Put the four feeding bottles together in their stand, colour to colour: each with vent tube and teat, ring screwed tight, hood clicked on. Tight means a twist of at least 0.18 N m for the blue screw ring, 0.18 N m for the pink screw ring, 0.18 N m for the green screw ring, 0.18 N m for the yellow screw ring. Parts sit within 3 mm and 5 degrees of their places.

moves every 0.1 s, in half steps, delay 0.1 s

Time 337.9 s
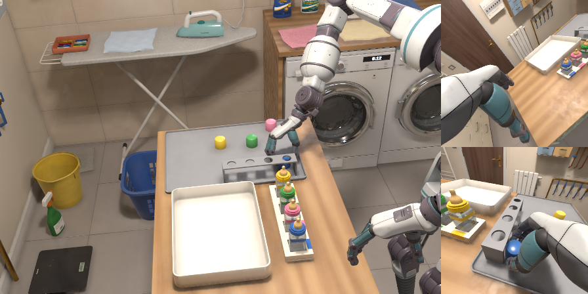C537 R548810632504591458400501494041t522527653i534588654m509588654e618690734 L582731439500600500599500486119t521514652i530370654m506370654e713711408

R499478530t502528493i498487497m499486496
R500482528
R499492519
hold
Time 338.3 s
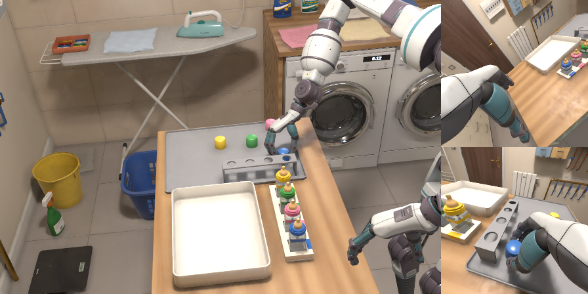C537 R548806637504591458400501494040t522527653i534588654m508588654e621684735 L582730439500600500599500486119t521514652i530370654m506370654e713711408

hold
hold
R500468496
R502436488501498498500
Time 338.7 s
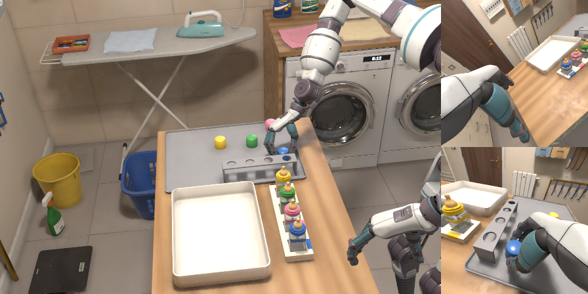C537 R547804637504591458400501494040t522527653i534588654m508588654e621682735 L582731439500600500599500486119t521514652i530370654m506370654e713711408

R503410475503494499500
R503406458500492500500
R498414433500488500500
R497432413500486500500
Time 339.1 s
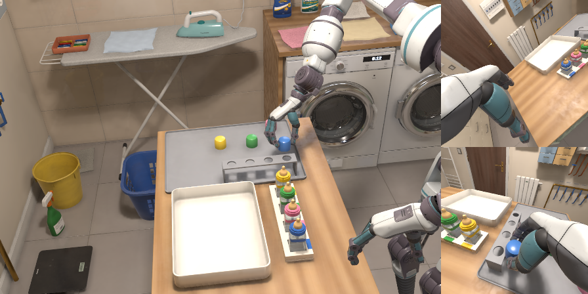C537 R548785629506591459401501489040t522527653i534588654m508588654e623673735 L582730439500600500599500486119t521514652i530370654m506370654e713711408

R496444400500482500500
R494446399500482500500
R497448396500482500500
R498450394499482502500
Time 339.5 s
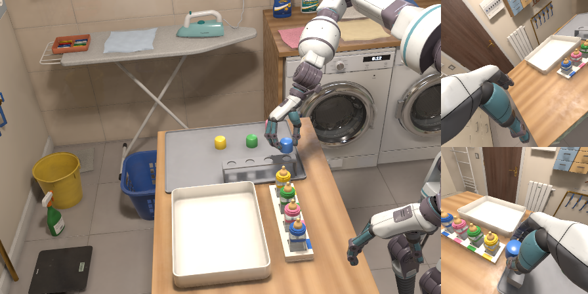C537 R547774607511591461403502476040t522527653i534588654m508588654e615687733 L582731439500600500599500486119t521514652i530370654m506370654e713711408

R497460392499482502500
R495470389497482501500e439636447
R494486386498480499500e433634434
R495494385499480502500e427622416
